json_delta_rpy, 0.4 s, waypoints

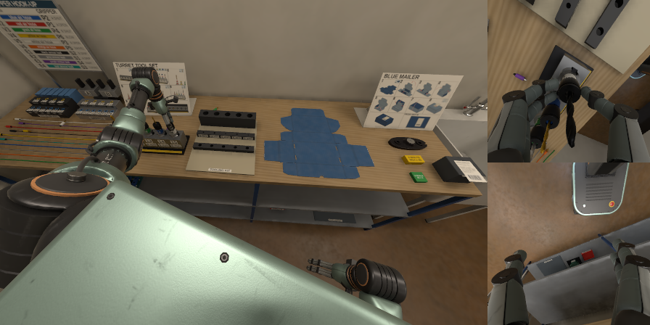R 226 -258 47, 1 0 -100, 1 100 0, 126, tips 0 -75 146, 12 74 147, -12 74 147. L 515 614 166, 0 0 -100, -66 -75 0, 34, tips 0 26 144, 12 -23 145, -12 -26 147. Base. Head 24 57. Camera 116 30 737, 50 23 -84, 41 -91 0

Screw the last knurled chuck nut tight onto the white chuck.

{"right": {"position": {"x": 0.4, "y": 0.2, "z": -0.1}, "thumb": {"thumb_x": 0.0, "thumb_y": 0.1, "thumb_z": 0.0}, "index": {"index_x": 0.0, "index_y": -0.2, "index_z": 0.1}, "middle": {"middle_x": 0.0, "middle_y": -0.2, "middle_z": 0.1}}, "left": {"position": {"x": 0.5, "y": 1.6, "z": 0.9}, "rotation": {"roll": 0.1, "pitch": -0.2, "yaw": 49.3}, "grip": 0.24, "thumb": {"thumb_x": 0.0, "thumb_y": -2.5, "thumb_z": 0.0}, "index": {"index_x": 0.0, "index_y": 0.8, "index_z": 0.6}, "middle": {"middle_x": 0.0, "middle_y": 0.8, "middle_z": -0.1}}, "base": {"forward": 0.0, "left": 0.1, "turn_left": 0.0}, "head": {"pan": -0.1, "tilt": 0.0}}
